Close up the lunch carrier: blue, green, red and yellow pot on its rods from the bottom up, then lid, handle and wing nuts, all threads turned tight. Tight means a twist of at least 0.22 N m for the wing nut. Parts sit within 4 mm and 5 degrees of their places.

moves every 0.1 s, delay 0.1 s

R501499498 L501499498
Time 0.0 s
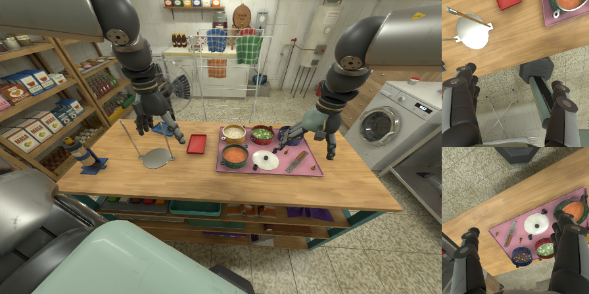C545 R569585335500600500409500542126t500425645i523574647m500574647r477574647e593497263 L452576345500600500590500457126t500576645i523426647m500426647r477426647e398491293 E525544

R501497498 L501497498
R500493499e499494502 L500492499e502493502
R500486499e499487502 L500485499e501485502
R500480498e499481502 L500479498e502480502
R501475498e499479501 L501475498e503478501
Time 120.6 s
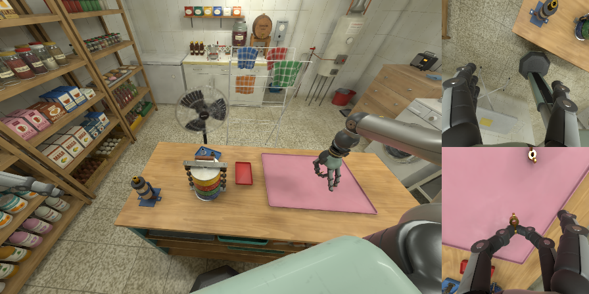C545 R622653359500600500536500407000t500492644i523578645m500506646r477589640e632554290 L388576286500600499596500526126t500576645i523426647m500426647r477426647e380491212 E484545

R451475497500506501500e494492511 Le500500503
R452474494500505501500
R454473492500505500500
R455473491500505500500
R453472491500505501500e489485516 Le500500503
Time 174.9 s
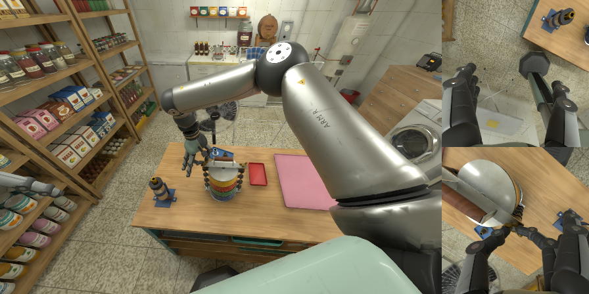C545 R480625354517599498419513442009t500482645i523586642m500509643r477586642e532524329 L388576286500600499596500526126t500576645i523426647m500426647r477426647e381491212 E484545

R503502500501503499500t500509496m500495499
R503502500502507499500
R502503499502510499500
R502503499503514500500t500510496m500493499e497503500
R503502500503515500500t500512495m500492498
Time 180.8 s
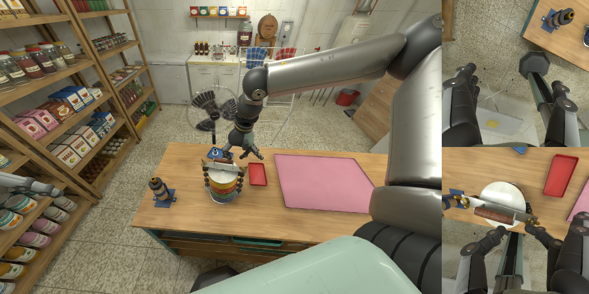C545 R516611348490599502596510525033t500474645i523599633m500524647r477601631e589514320 L388576286500600499596500526126t500576645i523426647m500426647r477426647e380491211 E484545

R518500496506453502500e521506491
R516505497506460502500e518505491
R513511497506467502500
R508515498503480501500e509514501
R503515498e503517506
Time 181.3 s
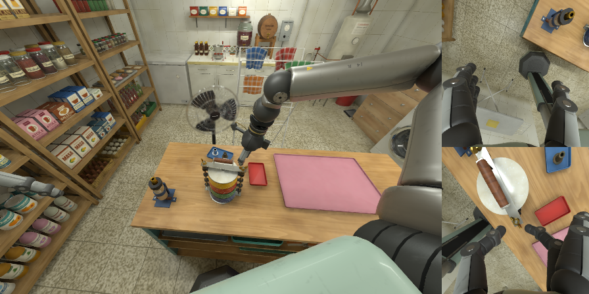C545 R525613347484599504550505586033t500474645i523599633m500524647r477601631e601518315 L388576286500600499596500526126t500576645i523426647m500426647r477426647e380491212 E484545

R500509499
hold
hold
hold
hold
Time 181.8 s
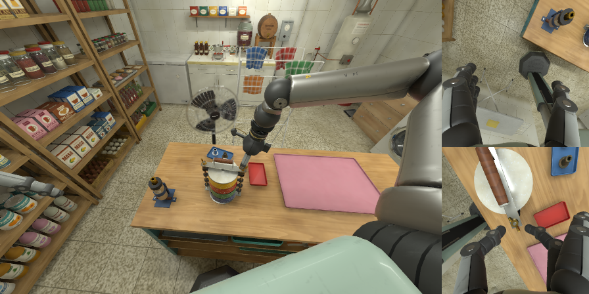C545 R525618347483599503545505589033t500474645i523599633m500524647r477601631e602522316 L388576286500600499596500526126t500576645i523426647m500426647r477426647e380491211 E484545

R501500499
hold
R500500499
R500500499
hold
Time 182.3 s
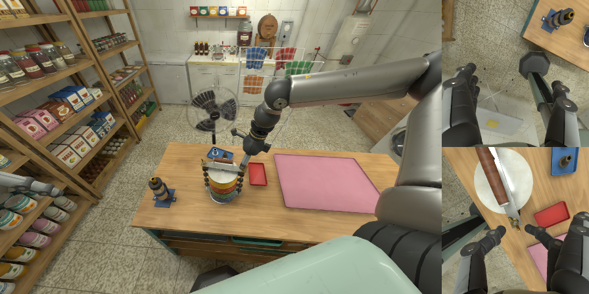C545 R525618347483599503545505589033t500474645i523599633m500524647r477601631e602522317 L388576286500600499596500526126t500576645i523426647m500426647r477426647e380491211 E484545

hold
hold
hold
hold
hold
R500499499
hold
hold
R500499499
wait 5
R500504498500502500500t500504500m500496500r500502498
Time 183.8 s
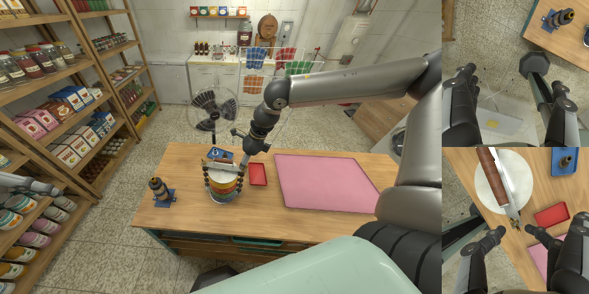C545 R525618347483599503545505589033t500474645i523599633m500524647r477601631e602522317 L388576286500600499596500526126t500576645i523426647m500426647r477426647e380491211 E484545

R500509497500505500500t500506500m500495500
R500512497m500495500
R500512498t500506500m500495500r500502498
R501512499t500504499i500504497m500495499
R501509499500501500500t500511496i500501499m500484494r500499500
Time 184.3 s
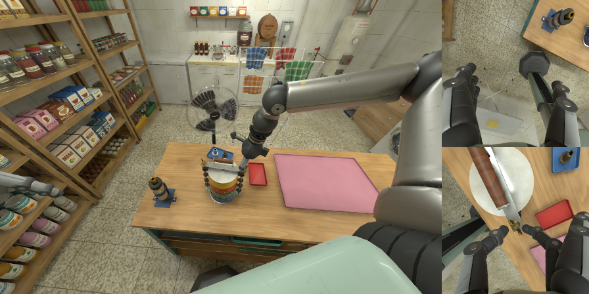C545 R524623346483599503549505587022t500480645i523599633m500519647r477600631e601524318 L388576286500600499596500526126t500576645i523426647m500426647r477426647e380491211 E484545

R501505499499505501500t500501500i500503497m500499500r500502498
R500501498498511501500t500506498i500501499m500493498r500502498
R501500498497518501500t500498501i500502498m500503502
R501500498496524501500m500503502r500504496
R501500499495529501500i500501499
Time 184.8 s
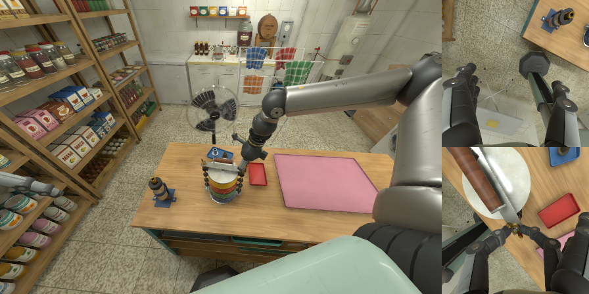C545 R524625347483598503562508578013t500484644i523601630m500514646r477598633e602527319 L388576286500600499596500526126t500576645i523426647m500426647r477426647e380491212 E484545

R501500499495531501500t500498501m500502501e499501501
R501500499494533501500t500499501
R500500499494533501500
R500500498494533501500r500504496
R501501498495532501500t500501500
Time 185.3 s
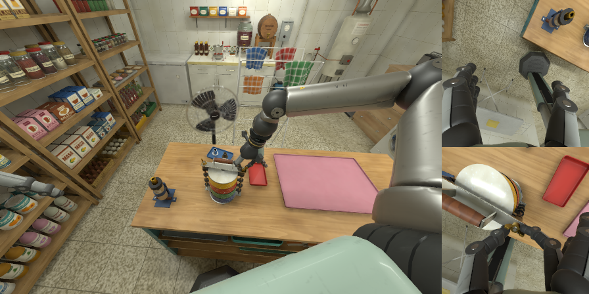C545 R525625346483598503594516530017t500481646i523602629m500516647r477598633e603529319 L388576286500600499596500526126t500576645i523426647m500426647r477426647e380491212 E484545

R501501498495533501500
R501500498494533501500m500501500
R501501498494534501500t500502499r500504496e499501501
R501501498494533501500
R501500499494533501500m500499500
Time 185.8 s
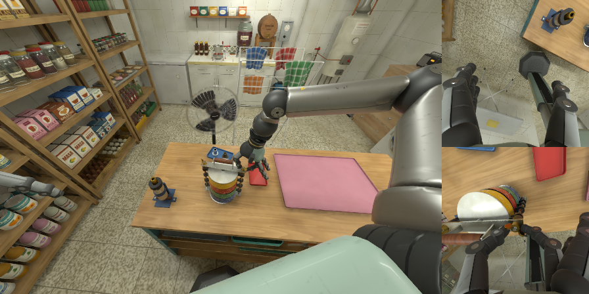C545 R525625346483598503593518469019t500481646i523602629m500518647r477597634e603531319 L388576286500600499596500526126t500576645i523426647m500426647r477426647e380491212 E484545

R501500500494534501500t500504499m500496499
R502500501495532500500t500505498m500493497r500505496
R503500501495529500500t500508497i500496504m500488495r500503498
R503500501496526501500t500509497i500494505m500488496r500498501
R504501500496523501500t500509497i500494505m500491497r500494505e500500500
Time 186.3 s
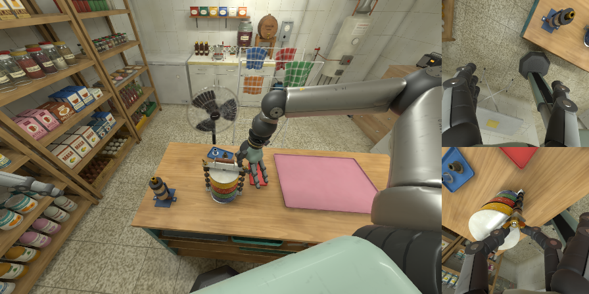C545 R524625346483598503560513421015t500482645i523602630m500514645r477599632e604533320 L388576286500600499596500526126t500576645i523426647m500426647r477426647e381491212 E484545

R506500500496522500500t500499501i500503497m500505503r500504496
R506500499497520500500
R506501499497516500500t500498501r500504496
R507501499498512500500t500499500r500504496
Rr500504496
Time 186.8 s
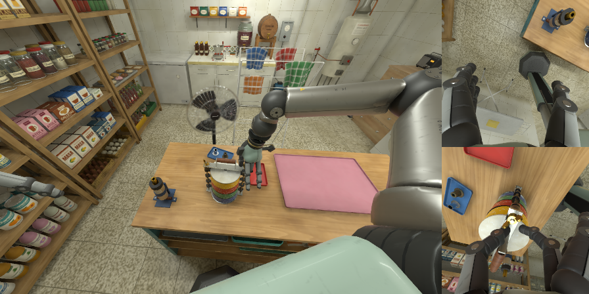C545 R524625346482598503527508404015t500481645i523602630m500514646r477598633e604533320 L388576286500600500596500526126t500576645i523426647m500426647r477426647e381491212 E484545

Rm500501500r500507494
R502500499500500500500t500502499
Rt500503499r500504496
Rr500501499
Rt500502500
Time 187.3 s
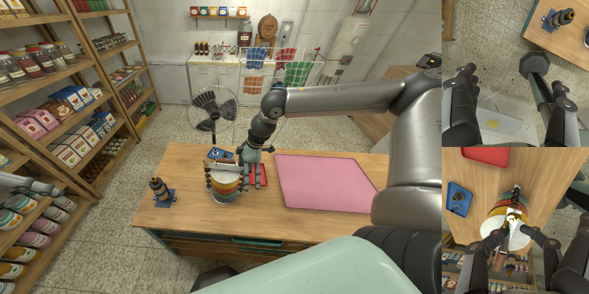C545 R523625345482598504523508403017t500481645i523602629m500516647r477603629e604533320 L388576286500600499596500526126t500576645i523426647m500426647r477426647e381491212 E484545

Rt500502500
R505499500500500500500t500501500m500502500
R505493500501497500500t500496500m500505500
R505485500501494499500t500492499m500508500
R505473501502489499500t500491499m500507500
R504466501503483499500t500492499
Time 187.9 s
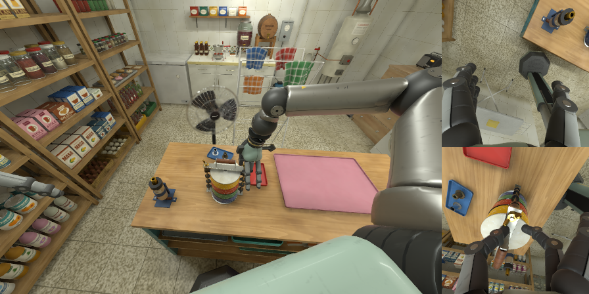C545 R523622345483598503527508404023t500479645i523602629m500520647r477603629e604532319 L388576286500600499596500526126t500576645i523426647m500426647r477426647e380491211 E484545

R509479502503479499500t500497500
R515497504503478499500
R513508503502485500500
R506512501e501503500
R501509499500499500500t500501500
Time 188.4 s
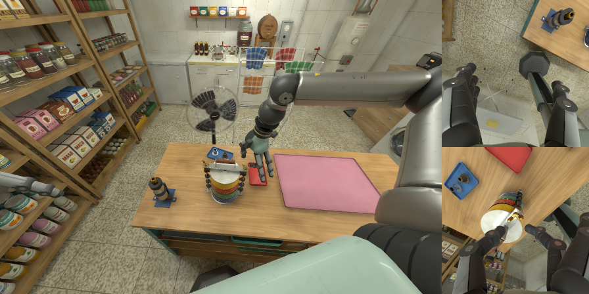C545 R528615347483598503557512419034t500473645i523602629m500524647r477603629e607530316 L388576286500600499596500526126t500576645i523426647m500426647r477426647e380491212 E484545

R500503499
hold
hold
hold
hold
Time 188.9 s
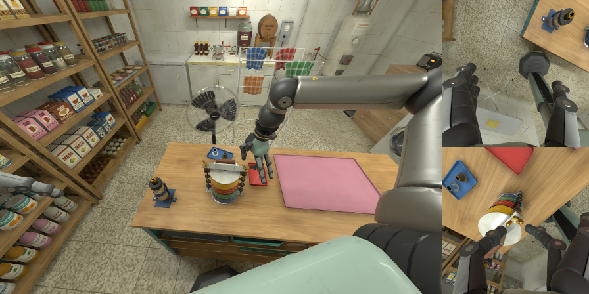C545 R529618347483598502558512419033t500474645i523602629m500524647r477603629e607530316 L388576286500600499596500526126t500576645i523426647m500426647r477426647e380491212 E484545

hold
hold
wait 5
R500499499501493500500
R500499499502485500500
R499499499504476499500
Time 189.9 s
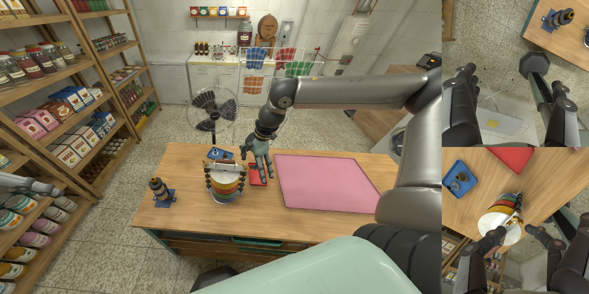C545 R528618347483598502561513422033t500474645i523602629m500524647r477603629e607530316 L388576286500600499596500526126t500576645i523426647m500426647r477426647e380491212 E484545

R499499499506468499500
R499499499507460499500e497495501
R499499499507457500500
R499499500507459500500
R499499500506465499500
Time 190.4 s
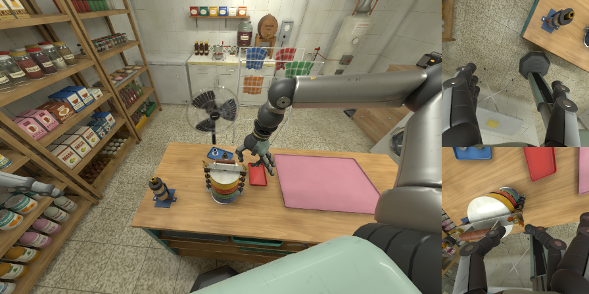C545 R528618347483598502595517474033t500474645i523602629m500524647r477603629e606528316 L388576286500600499596500526126t500576645i523426647m500426647r477426647e380491212 E484545

R499499499505474499500e496495501
R500499499503483500500
R500499499501491500500
hold
hold
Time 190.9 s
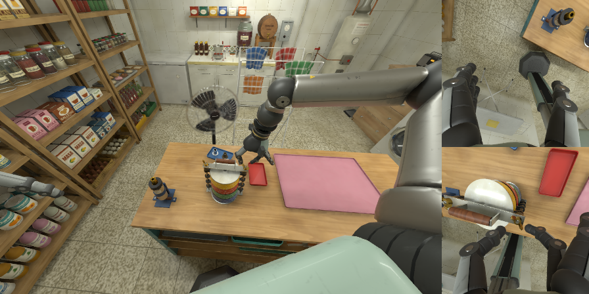C545 R527617348483599502597517517033t500474645i523602629m500524647r477603629e605527317 L388576286500600499596500526126t500576645i523426647m500426647r477426647e380491212 E484545

hold
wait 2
R501504498501500500500t500503500m500496500
R501510498501499500500t500506500m500495500
R501513499t500509500m500495500
R501513499t500504501m500495500
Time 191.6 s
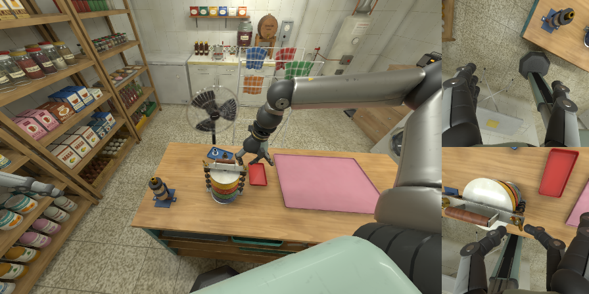C545 R527620348483599502597516518028t500476645i523602629m500522647r477603629e605528317 L388576286500600499596500526126t500576645i523426647m500426647r477426647e380491212 E484545

R500511499t500504500m500495500
R500509499m500496499
R500505499499504500500t500511496i500496503m500485494r500497503
R501501499499509500500t500503500i500501500m500498500r500499500
R501499498498515501500t500504499i500499501m500493498r500499501
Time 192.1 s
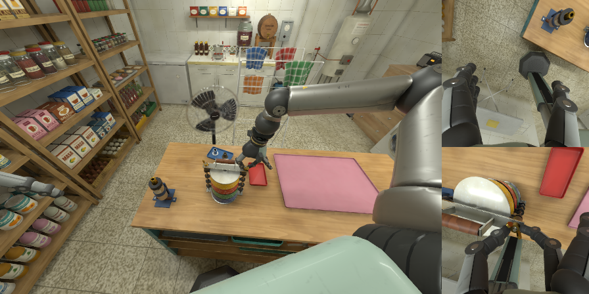C545 R527625348483599502597516516013t500483644i523602630m500514645r477602629e604531318 L388576286500600499596500526126t500576645i523426647m500426647r477426647e380491211 E484545

R501499498497520501500t500508497i500496503m500485494r500497503e500500500
R500500499496525500500t500509496i500494505m500484493r500494504
R500500499495527500500t500504498i500494505m500494497r500492506
R500499499495526501500t500502499i500494505m500496499
R500499499496524501500t500503499i500493505m500495498r500493504
